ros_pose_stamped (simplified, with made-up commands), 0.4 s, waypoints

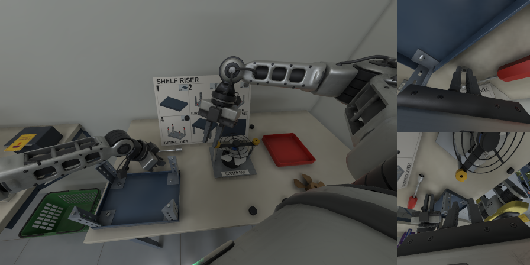R 347 -190 174, -22 36 -91, -85 -53 0, 24. L 447 -24 21, 10 -41 -91, 97 23 0, 12. Base. Head -26 46. Camera 113 -35 498, 63 -30 -72, -44 -90 0
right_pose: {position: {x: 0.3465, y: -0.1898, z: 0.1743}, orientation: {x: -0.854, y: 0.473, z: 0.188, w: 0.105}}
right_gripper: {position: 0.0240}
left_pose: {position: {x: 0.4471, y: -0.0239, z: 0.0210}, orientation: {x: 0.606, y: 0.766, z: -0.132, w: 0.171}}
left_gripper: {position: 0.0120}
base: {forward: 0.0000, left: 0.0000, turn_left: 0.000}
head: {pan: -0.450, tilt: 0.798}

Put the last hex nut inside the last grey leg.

right_pose: {position: {x: 0.3464, y: -0.1898, z: 0.1744}, orientation: {x: -0.854, y: 0.473, z: 0.188, w: 0.105}}
left_pose: {position: {x: 0.3648, y: -0.0023, z: 0.0841}, orientation: {x: 0.567, y: 0.796, z: -0.124, w: 0.174}}
left_gripper: {position: 0.0000}
head: {pan: -0.452, tilt: 0.796}
